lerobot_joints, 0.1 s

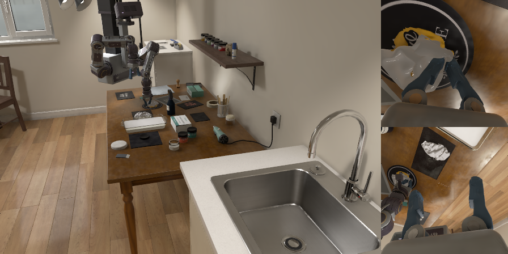R joints 157 23 43 96 75 -57 -36, 365 -214 323, 0 0 -100, 0 -100 0, 72. L joints 123 -15 42 118 27 -7 -13, 257 28 19, 0 0 -100, -71 -71 0, 2. Torso joints 482. Base. Camera 1780 -1808 898, -48 77 -42, 86 52 -2
{"right_j1.pos": 157.1, "right_j2.pos": 22.8, "right_j3.pos": 42.5, "right_j4.pos": 96.3, "right_j5.pos": 75.3, "right_j6.pos": -57.0, "right_j7.pos": -35.6, "right_grip.pos": 100, "left_j1.pos": 123.3, "left_j2.pos": -14.7, "left_j3.pos": 41.9, "left_j4.pos": 118.5, "left_j5.pos": 27.3, "left_j6.pos": -7.3, "left_j7.pos": -12.6, "left_grip.pos": 2, "t1.pos": 481.7, "forward.pos": 0.0, "left.pos": 0.0, "turn_left.pos": 0.0}

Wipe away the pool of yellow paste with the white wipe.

{"right_j1.pos": 157.1, "right_j2.pos": 22.8, "right_j3.pos": 42.5, "right_j4.pos": 96.3, "right_j5.pos": 75.3, "right_j6.pos": -57.1, "right_j7.pos": -35.6, "right_grip.pos": 100, "left_j1.pos": 123.2, "left_j2.pos": -12.3, "left_j3.pos": 39.2, "left_j4.pos": 118.4, "left_j5.pos": 26.1, "left_j6.pos": -7.2, "left_j7.pos": -16.0, "left_grip.pos": 0, "t1.pos": 481.6, "forward.pos": 0.1, "left.pos": 0.0, "turn_left.pos": 0.0}
